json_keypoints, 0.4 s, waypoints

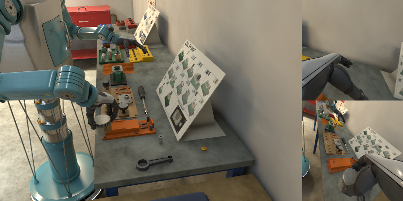R 407 -446 143, -9 10 -99, 62 79 2, 49, tips 15 13 124, 21 77 125, 4 76 125. L 460 245 132, 52 -63 -57, -77 -64 0, 96, tips 15 12 123, 21 -106 124, 4 -106 125. Base. Camera 590 -1082 588, -3 86 -50, 100 3 -1
{"right": {"points": [418.0, -458.6, 262.2, 385.8, -473.5, 142.5, 428.2, -419.5, 144.1], "thumb": [15.1, 12.8, 124.4], "index": [21.2, 76.6, 125.1], "middle": [4.1, 76.4, 125.1]}, "left": {"points": [397.4, 320.1, 201.0, 415.8, 207.4, 132.3, 504.9, 281.6, 132.2], "thumb": [15.2, 12.0, 123.1], "index": [21.2, -105.6, 124.2], "middle": [4.1, -106.2, 125.3]}, "base": [0.0, 0.0, 0.000]}

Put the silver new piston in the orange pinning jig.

{"right": {"points": [463.5, -375.3, 259.1, 442.8, -395.4, 139.6, 454.3, -343.0, 140.8], "thumb": [17.2, 45.1, 117.3], "index": [20.4, 54.8, 120.0], "middle": [4.1, 64.8, 122.1]}, "left": {"points": [397.3, 320.4, 201.0, 415.7, 207.6, 132.4, 504.8, 281.8, 132.3], "thumb": [15.1, 11.9, 123.1]}, "base": [0.0, -0.2, 0.000]}
